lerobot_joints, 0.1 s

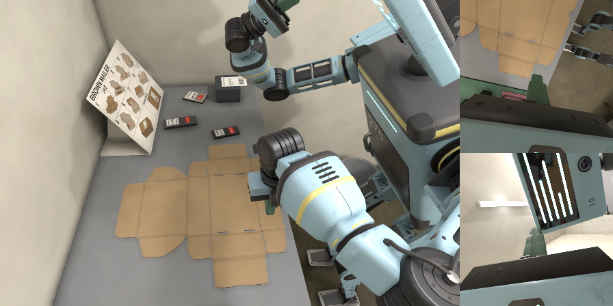R joints 84 18 -21 100 1 68 73, 364 -158 580, -69 36 63, -68 0 -73, 0. L joints 126 41 -93 111 -82 91 -18, 463 174 197, 0 0 -100, -100 -5 0, 0. Torso joints 417. Base. Camera 591 559 801, -6 -69 -72, -100 8 0
{"right_j1.pos": 84.4, "right_j2.pos": 18.0, "right_j3.pos": -21.0, "right_j4.pos": 100.2, "right_j5.pos": 0.7, "right_j6.pos": 68.5, "right_j7.pos": 72.9, "right_grip.pos": 0, "left_j1.pos": 125.8, "left_j2.pos": 41.4, "left_j3.pos": -93.1, "left_j4.pos": 110.8, "left_j5.pos": -81.5, "left_j6.pos": 90.9, "left_j7.pos": -18.0, "left_grip.pos": 0, "t1.pos": 417.2, "forward.pos": 0.0, "left.pos": 0.0, "turn_left.pos": 0.0}

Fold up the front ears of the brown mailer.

{"right_j1.pos": 85.4, "right_j2.pos": 24.2, "right_j3.pos": -27.5, "right_j4.pos": 99.7, "right_j5.pos": -8.2, "right_j6.pos": 67.6, "right_j7.pos": 73.7, "right_grip.pos": 0, "left_j1.pos": 125.0, "left_j2.pos": 42.7, "left_j3.pos": -93.8, "left_j4.pos": 112.2, "left_j5.pos": -82.7, "left_j6.pos": 89.9, "left_j7.pos": -8.9, "left_grip.pos": 0, "t1.pos": 417.2, "forward.pos": -0.1, "left.pos": -0.1, "turn_left.pos": 0.0}
